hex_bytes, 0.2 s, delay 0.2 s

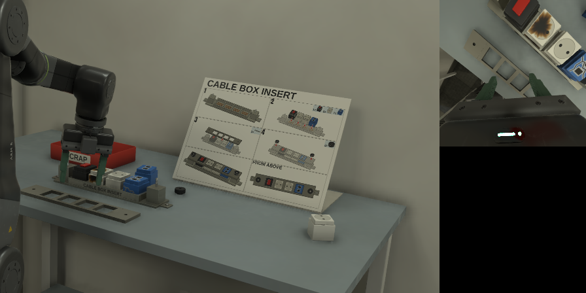R -287 441 1353, -15 99 7, 95 12 31, 71. Base. Camera 1352, 2 24 97, 100 -8 0

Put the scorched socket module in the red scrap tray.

8C18217C28E082BC845AB800800800
